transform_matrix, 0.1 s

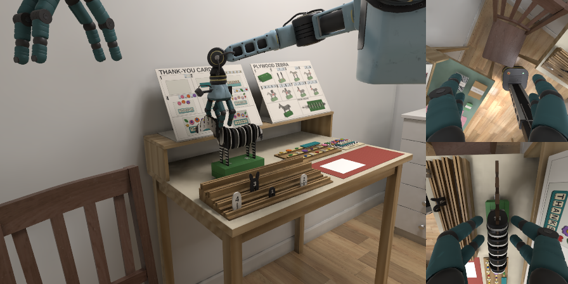R 567 -303 215, -1 0 -100, 86 -50 0, 45, tips 19 -30 131, 19 30 131, -19 31 131, -19 -30 131. L 498 320 447, 0 0 -100, 0 -100 0, 112, tips 19 66 131, 19 -66 131, -19 -66 131, -19 66 131. Base. Camera 107 634 427, 45 -85 -26, -89 -45 -4
right matrix: 0.503 0.864 -0.007 0.567 0.864 -0.503 -0.004 -0.303 -0.007 -0.004 -1.000 0.215; gripper: 0.045; thumb: 0.019 -0.030 0.131; index: 0.019 0.030 0.131; middle: -0.019 0.031 0.131; ring: -0.019 -0.030 0.131
left matrix: 1.000 0.001 -0.003 0.498 0.001 -1.000 -0.001 0.320 -0.003 0.001 -1.000 0.447; gripper: 0.112; thumb: 0.019 0.066 0.131; index: 0.019 -0.066 0.131; middle: -0.019 -0.066 0.131; ring: -0.019 0.066 0.131
base: 0.000 0.000 0.000

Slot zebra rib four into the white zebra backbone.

right matrix: 0.558 0.829 -0.011 0.563 0.830 -0.558 -0.001 -0.298 -0.007 -0.009 -1.000 0.257; index: 0.019 0.031 0.131
left matrix: 1.000 0.001 -0.002 0.497 0.001 -1.000 0.000 0.320 -0.002 0.000 -1.000 0.447
